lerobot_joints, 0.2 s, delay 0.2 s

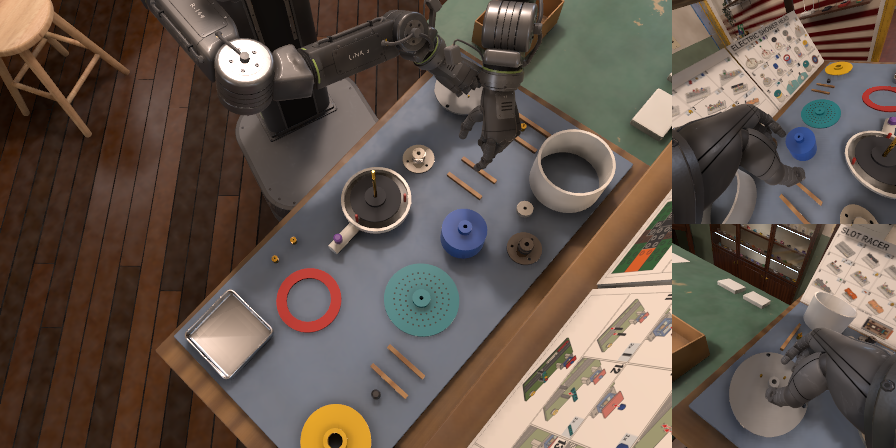R joints 84 -5 -103 89 48 -50 92, 430 243 913, -17 33 -93, 89 46 0, 24, tips 12 14 104, 12 65 105, 6 36 63, -8 34 55, -18 33 50. L joints 103 42 -105 88 93 -44 45, 624 121 1039, -9 -36 -93, -99 17 3, 32, tips 13 -9 104, 12 -71 105, 5 -36 62, -8 -34 55, -18 -33 50. Torso joints 716. Base. Camera 983 -206 1904, -37 8 -92, 45 89 -11
{"right_j1.pos": 84.1, "right_j2.pos": -4.7, "right_j3.pos": -102.7, "right_j4.pos": 88.9, "right_j5.pos": 48.2, "right_j6.pos": -49.5, "right_j7.pos": 92.0, "right_grip.pos": 30, "right_thumb_x.pos": 12.4, "right_thumb_y.pos": 14.0, "right_thumb_z.pos": 104.2, "right_index_x.pos": 12.4, "right_index_y.pos": 64.7, "right_index_z.pos": 105.3, "right_middle_x.pos": 5.6, "right_middle_y.pos": 36.3, "right_middle_z.pos": 62.6, "right_ring_x.pos": -8.3, "right_ring_y.pos": 33.6, "right_ring_z.pos": 55.2, "right_little_x.pos": -17.6, "right_little_y.pos": 32.5, "right_little_z.pos": 49.8, "left_j1.pos": 103.1, "left_j2.pos": 41.5, "left_j3.pos": -104.7, "left_j4.pos": 87.5, "left_j5.pos": 92.6, "left_j6.pos": -44.2, "left_j7.pos": 45.4, "left_grip.pos": 40, "left_thumb_x.pos": 12.9, "left_thumb_y.pos": -8.5, "left_thumb_z.pos": 104.5, "left_index_x.pos": 12.4, "left_index_y.pos": -70.5, "left_index_z.pos": 105.3, "left_middle_x.pos": 5.3, "left_middle_y.pos": -36.4, "left_middle_z.pos": 62.2, "left_ring_x.pos": -8.3, "left_ring_y.pos": -33.9, "left_ring_z.pos": 55.4, "left_little_x.pos": -17.8, "left_little_y.pos": -32.7, "left_little_z.pos": 49.9, "t1.pos": 716.0, "forward.pos": 0.0, "left.pos": 0.0, "turn_left.pos": 0.0}

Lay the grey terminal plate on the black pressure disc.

{"right_j1.pos": 79.0, "right_j2.pos": -4.0, "right_j3.pos": -100.9, "right_j4.pos": 87.7, "right_j5.pos": 45.1, "right_j6.pos": -49.8, "right_j7.pos": 89.1, "right_grip.pos": 21, "right_thumb_x.pos": 12.4, "right_thumb_y.pos": 19.0, "right_thumb_z.pos": 104.2, "right_index_x.pos": 12.4, "right_index_y.pos": 58.6, "right_index_z.pos": 105.3, "right_middle_x.pos": 5.6, "right_middle_y.pos": 36.4, "right_middle_z.pos": 62.7, "right_ring_x.pos": -8.4, "right_ring_y.pos": 33.8, "right_ring_z.pos": 54.5, "right_little_x.pos": -18.2, "right_little_y.pos": 33.1, "right_little_z.pos": 49.2, "left_j1.pos": 103.2, "left_j2.pos": 41.5, "left_j3.pos": -104.6, "left_j4.pos": 87.5, "left_j5.pos": 92.7, "left_j6.pos": -44.3, "left_j7.pos": 45.4, "left_grip.pos": 40, "left_thumb_x.pos": 13.3, "left_thumb_y.pos": -8.5, "left_thumb_z.pos": 104.5, "left_index_x.pos": 12.4, "left_index_y.pos": -70.4, "left_index_z.pos": 105.3, "left_middle_x.pos": 5.3, "left_middle_y.pos": -36.4, "left_middle_z.pos": 61.6, "left_ring_x.pos": -8.3, "left_ring_y.pos": -33.9, "left_ring_z.pos": 55.2, "left_little_x.pos": -18.0, "left_little_y.pos": -33.1, "left_little_z.pos": 49.5, "t1.pos": 715.1, "forward.pos": 0.1, "left.pos": -0.1, "turn_left.pos": 0.0}
